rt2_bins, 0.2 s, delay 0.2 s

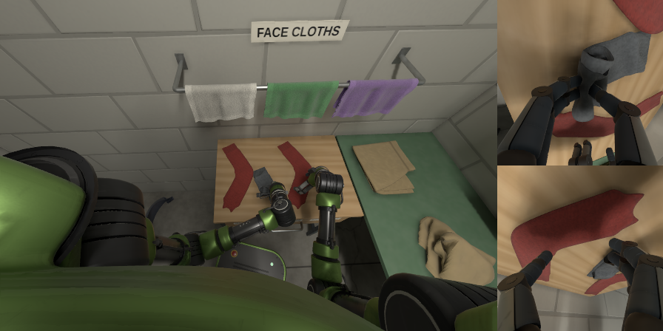R 500 -151 871, 14 31 -94, -92 40 0, 84, tips 0 -51 146, 12 50 147, -12 50 147. L 417 -24 842, 31 9 -95, 91 25 32, 6, tips 0 18 146, 12 -5 147, -12 -5 147. Base. Head 14 60. Camera 97 15 1637, 48 12 -87, 24 -97 0

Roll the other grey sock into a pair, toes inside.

0 128 128 128 128 128 128 84 128 128 128 128 128 128 128 128 128 132 130 132 120 149 135 255 128 128 128 128 128 128 128 128 128 128 128 128 128 128
